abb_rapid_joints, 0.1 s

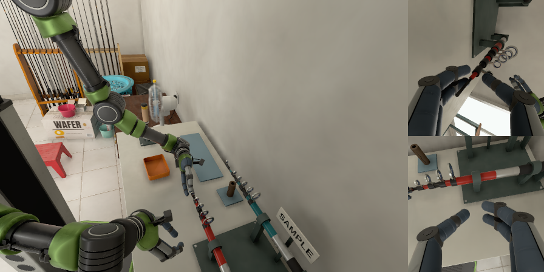R joints 13 -13 116 52 -91 52, 482 -180 177, 61 16 -78, 29 -96 2, 19, tips 0 -19 146, 12 17 146, -12 17 147. L joints 9 11 47 107 -93 59, 516 54 90, 24 -88 -40, 12 -38 92, 18, tips 0 18 145, 12 -17 147, -12 -17 147. Torso joints 707. Base. Camera 512 -447 747, 5 79 -61, 100 0 9
T_ROB_R: MoveAbsJ [12.7,-13.4,115.5,51.9,-91.1,51.9], vmax, fine, tool0;
T_ROB_R: g_MoveTo 19.1;
T_ROB_R: Set_thumb [0.0,-18.8,145.6];
T_ROB_R: Set_index [11.5,17.4,146.4];
T_ROB_R: Set_middle [-11.5,17.4,146.5];
T_ROB_L: MoveAbsJ [8.8,10.9,47.2,107.4,-92.9,58.5], vmax, fine, tool0;
T_ROB_L: g_MoveTo 18.3;
T_ROB_L: Set_thumb [0.0,18.3,145.2];
T_ROB_L: Set_index [11.5,-17.1,146.5];
T_ROB_L: Set_middle [-11.5,-17.2,146.8];
Set_torso [707.3];
Set_base [0.0,0.0,0.0];

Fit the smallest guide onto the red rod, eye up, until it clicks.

T_ROB_R: MoveAbsJ [12.7,-13.2,115.4,51.8,-91.1,51.9], vmax, fine, tool0;
T_ROB_R: g_MoveTo 18.9;
T_ROB_R: Set_thumb [0.0,-18.9,145.5];
T_ROB_R: Set_index [11.5,17.0,146.4];
T_ROB_R: Set_middle [-11.5,17.0,146.5];
T_ROB_L: MoveAbsJ [8.2,9.7,48.9,110.1,-87.5,66.5], vmax, fine, tool0;
T_ROB_L: Set_thumb [0.0,18.3,145.3];
T_ROB_L: Set_index [11.5,-17.2,146.5];
T_ROB_L: Set_middle [-11.5,-17.2,146.7];
Set_base [0.1,-0.1,0.0];
